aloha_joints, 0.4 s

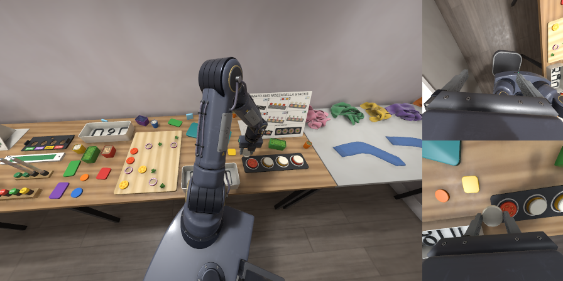R joints 73 18 -41 113 32 38 -65, -42 -544 866, 0 0 -100, -93 -36 0, 48. L joints 68 -13 66 81 -8 103 -5, 334 270 1249, 0 0 -100, 0 -100 0, 110. Torso joints 516. Base. Head -70 52. Camera -4 -72 1523, 21 -58 -79, -94 -34 0
[1.191, -0.233, 1.150, 1.418, -0.141, 1.802, -0.083, 1.00, 1.279, 0.313, -0.720, 1.977, 0.554, 0.666, -1.131, 0.44, 0.516, 0.000, 0.000, 0.000, -1.224, 0.907]

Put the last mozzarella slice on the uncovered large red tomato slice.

[1.191, -0.233, 1.150, 1.418, -0.141, 1.801, -0.083, 1.00, 1.513, 0.433, -0.641, 1.920, 0.713, 0.672, -1.388, 0.44, 0.516, 0.000, 0.000, 0.000, -1.222, 0.906]
